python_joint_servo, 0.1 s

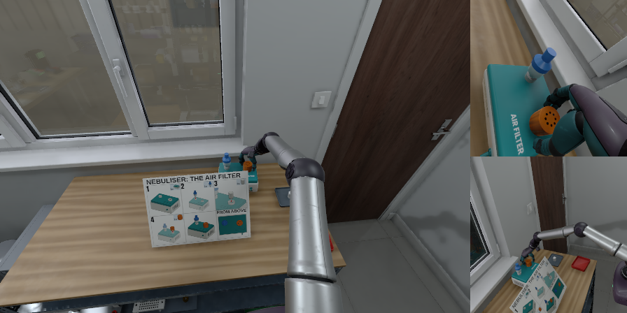R joints 15 75 22 37 10 46 -58, 798 -11 979, -1 0 -100, 78 62 0, 55, tips 15 8 124, 25 78 125, 6 77 125, -10 42 57, -22 42 51. Torso joints 797. Base. Camera 30 143 1693, 76 -9 -64, -11 -99 0
arm.servo_j([0.262, 1.305, 0.384, 0.649, 0.177, 0.797, -1.008])
arm.gripper.move(0.055)
arm.move_thumb(0.015, 0.008, 0.124)
arm.move_index(0.025, 0.078, 0.125)
arm.move_middle(0.006, 0.077, 0.125)
arm.move_ring(-0.010, 0.042, 0.057)
arm.move_little(-0.022, 0.042, 0.051)
torso.move(0.797)
base.move(0.000, 0.000, 0.000)

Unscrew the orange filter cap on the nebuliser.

arm.servo_j([0.110, 1.156, 0.086, 0.910, 0.188, 0.467, -0.423])
arm.gripper.move(0.060)
arm.move_thumb(0.015, 0.011, 0.124)
arm.move_index(0.024, 0.084, 0.125)
arm.move_middle(0.006, 0.086, 0.125)
arm.move_ring(-0.010, 0.041, 0.061)
arm.move_little(-0.021, 0.039, 0.056)
